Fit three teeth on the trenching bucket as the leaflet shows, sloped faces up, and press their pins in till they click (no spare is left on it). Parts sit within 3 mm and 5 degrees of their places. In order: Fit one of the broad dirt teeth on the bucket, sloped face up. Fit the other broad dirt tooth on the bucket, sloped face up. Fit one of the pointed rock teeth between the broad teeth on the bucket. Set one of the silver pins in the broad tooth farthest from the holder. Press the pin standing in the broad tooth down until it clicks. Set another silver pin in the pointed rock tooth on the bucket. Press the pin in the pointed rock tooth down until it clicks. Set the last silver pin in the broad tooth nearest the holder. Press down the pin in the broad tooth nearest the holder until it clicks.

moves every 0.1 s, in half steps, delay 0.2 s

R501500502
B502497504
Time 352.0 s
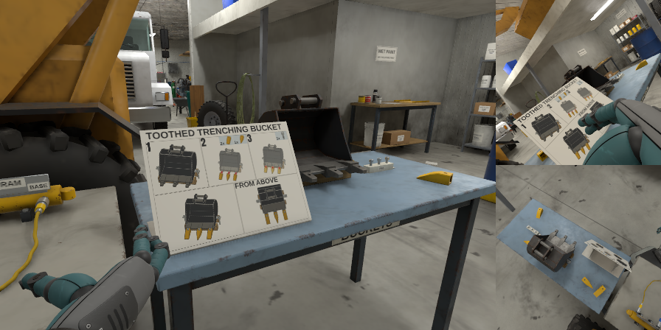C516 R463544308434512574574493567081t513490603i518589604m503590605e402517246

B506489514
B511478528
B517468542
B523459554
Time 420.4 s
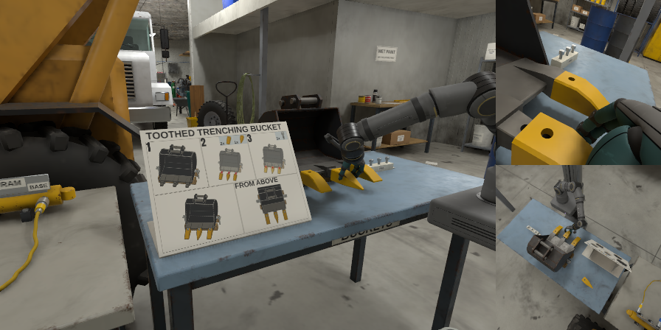C516 R582580485479588542590500544036t512514605i517563605m504563606e639511427

R492494523
R496494516
hold
hold
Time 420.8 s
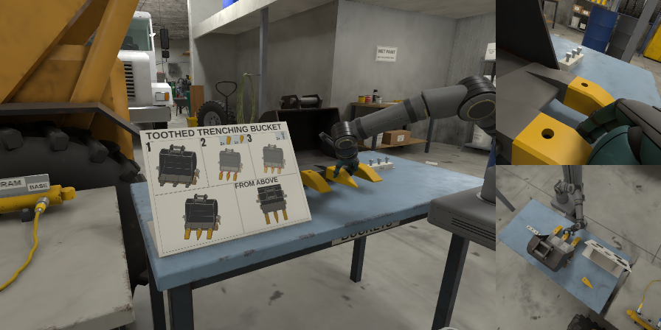C516 R580580488479588542590501544036t511514605i516563605m504563606e637512429

R501498504t504529491i501481495m500489497
R502498501t502510498i500493499m500496499
Rt500499500i500501500m500501500
R502498501t500499500
Rt500499500i500502500m500502500
Rt500499500i500503500m500503500
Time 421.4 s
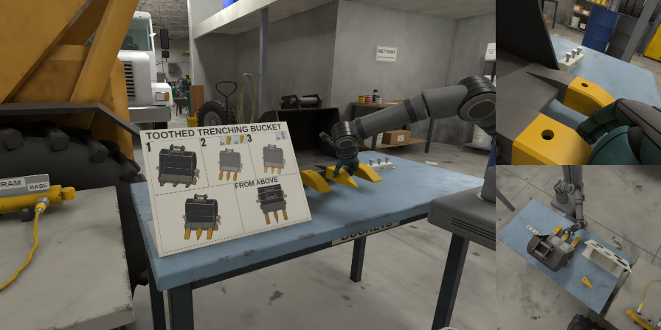C516 R581580488478588542590501544041t510511605i516565605m503564606e637512429

Rt501495500i500506500m500506500
Rt502490499i501511500m500510499
Rt502488499i501515500m500514499
Rt501490500m500511500
Rt501495500i501505500
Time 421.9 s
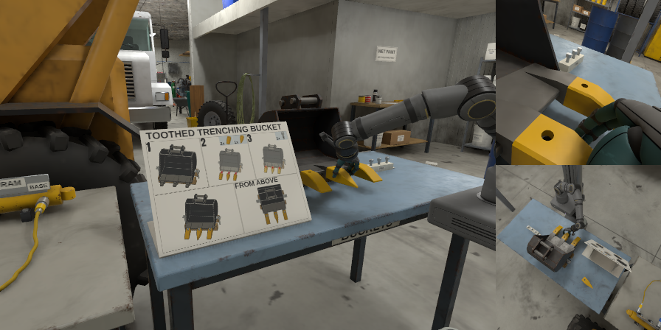C516 R581580488478588542590501544055t512505604i517573605m503572605e637512429

hold
hold
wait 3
R503468495
R506436490
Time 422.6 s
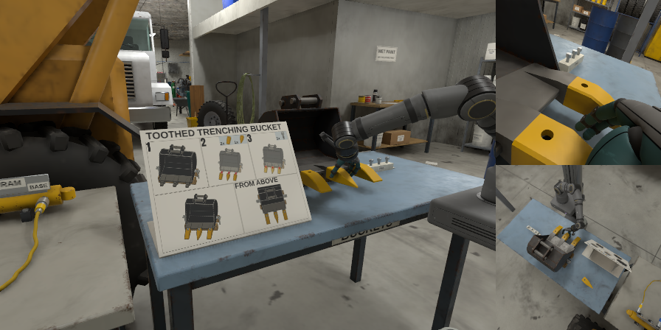C516 R581579488479588542590501544070t513498604i518581605m503580606e637512429

R509412487
R509414487
R506440492
hold
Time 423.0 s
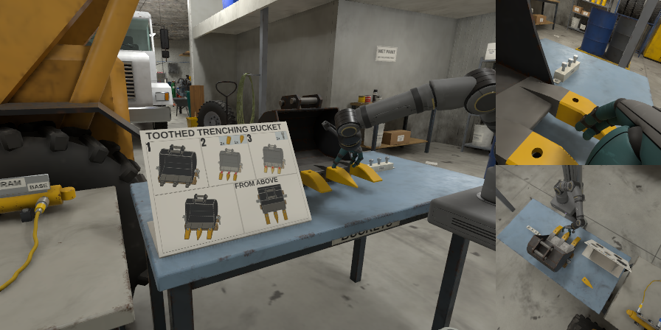C516 R582567486478588542589501545070t513498604i518581605m503580606e641506428

hold
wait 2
Rm500499500
Rt500498501i499502500m500489498
Rt500495500i497505499m501469486
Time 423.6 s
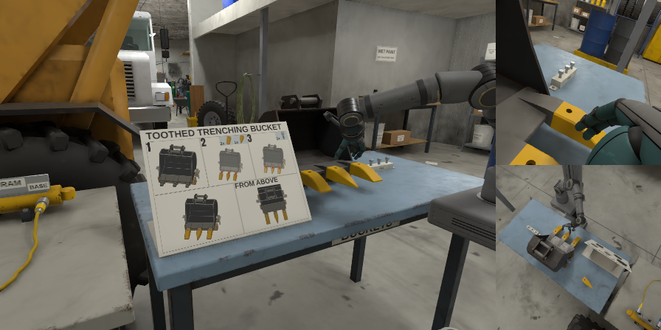C516 R582563485478588542590501544070t513498604i518581605m503580606e642505428

Rt500493499i496507498m502459466
Rt500494499i496506499m502469461
Rm501486474
hold
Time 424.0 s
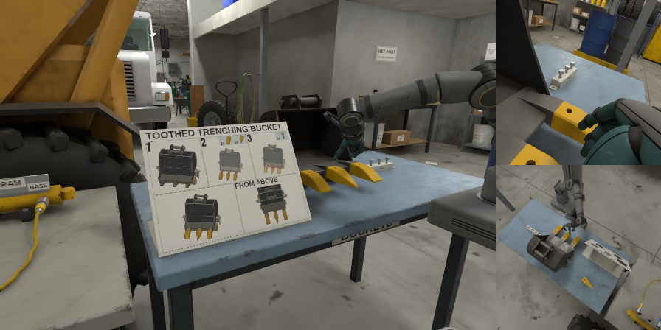C516 R582563485478588542590501544059t513492604i514588604m505540576e642505428

Rm500499495
hold
hold
hold
